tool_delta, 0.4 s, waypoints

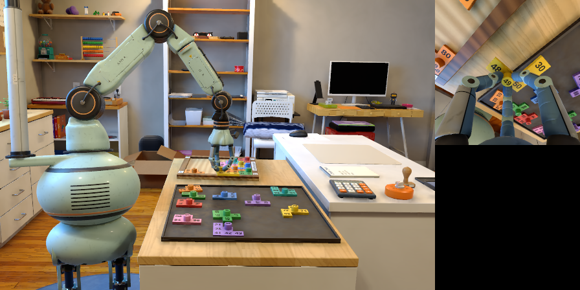R 17 402 1479, -1 100 -1, 30 -1 -95, 16, tips 0 -17 146, 15 8 146, -13 8 146. Base. Camera 1197, 0 21 98, 100 -2 0

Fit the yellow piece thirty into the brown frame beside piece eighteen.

R535414501501501506485t500506498i493495497m506496497
